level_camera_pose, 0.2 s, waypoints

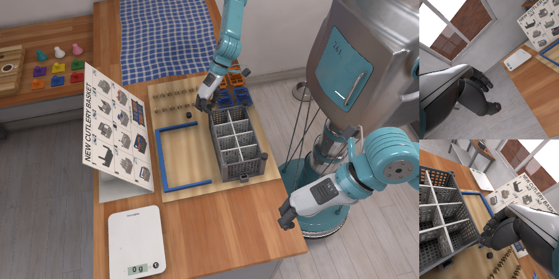R -43 883 738, -1 100 0, -75 -1 -66, 14, tips 15 33 124, 21 62 125, 4 62 126. L 155 634 239, 0 100 0, 95 0 33, 40, tips 15 -19 124, 21 -74 125, 4 -74 125. Base. Camera 1027, -4 83 56, 100 5 0
R489721435499600500425499434014t500500500i500500500m500500500 L539658310500600500595500533040t500500500i500500500m500500500 B500500500

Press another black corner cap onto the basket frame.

R489721435499600500425499434001t501508498i499496499m500496499
